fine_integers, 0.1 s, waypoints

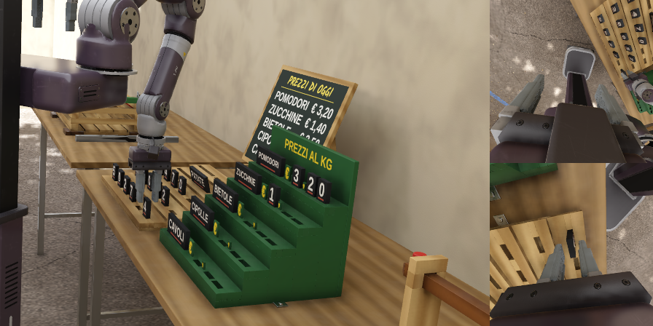R 232 -213 70, 0 0 -100, -70 71 0, 28. L 318 147 454, 0 0 -100, 0 -100 0, 94. Base. Camera -1201 -1001 545, 91 34 -22, 37 -92 9
23231,-21323,7015,11939,-29033,61,2770,31834,14699,45403,-31412,4,15,9400,0,0,0

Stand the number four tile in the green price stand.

23286,-21317,5480,11952,-29084,35,2770,31758,14660,45420,-31415,0,13,9400,11,12,1
